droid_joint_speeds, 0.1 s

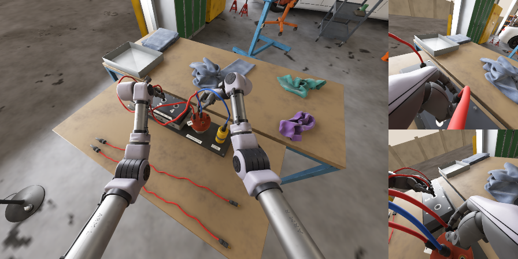R joints 60 -7 50 40 -89 12, 681 -33 175, -42 61 -67, 90 37 -23, 2, tips 16 34 124, 21 58 125, 5 45 63, -12 43 56, -28 40 51. L joints 53 -2 61 9 -70 51, 771 186 170, 22 -63 -75, -84 -51 18, 6, tips 15 -31 124, 22 -61 125, 5 -45 62, -12 -43 56, -28 -41 51. Torso joints 400. Base. Head 0 59. Camera 228 0 697, 51 0 -86, 0 -100 0

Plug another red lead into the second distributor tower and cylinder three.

[-0.05, -0.01, 0.01, -0.01, 0.02, -0.02, 1.00, 0.009, 0.059, -0.039, -0.005, -0.049, -0.040, 0.000, 0.000, 0.000, 0.000, 0.000, 0.000, 0.000, 0.000, 0.000, -0.06, 0.00, -0.01, 0.01, 0.07, -0.01, 1.00, 0.008, -0.062, -0.034, -0.004, 0.049, -0.037, 0.000, 0.000, 0.000, 0.000, 0.000, 0.000, 0.000, 0.000, 0.000, 0.001, 0.000, 0.000, 0.00, 0.00, 0.00]
